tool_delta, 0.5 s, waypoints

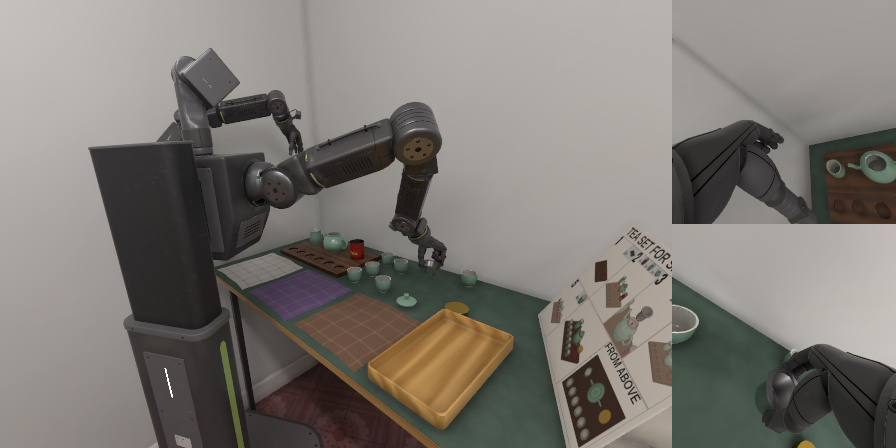R 268 399 883, 1 100 0, 91 -1 42, 38, tips 13 12 104, 20 65 105, 5 61 105, -8 36 47, -18 35 43. L -161 44 1256, 0 100 0, -30 0 -95, 81, tips 13 10 103, 18 -89 104, 3 -90 105, -11 -90 102, -24 -88 86. Base. Camera 483, -2 27 96, 100 6 0

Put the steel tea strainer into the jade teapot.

R700453467500501451485t500511499i499495500m500494498r500500500l500500500 L500500500500500500500 B500500500
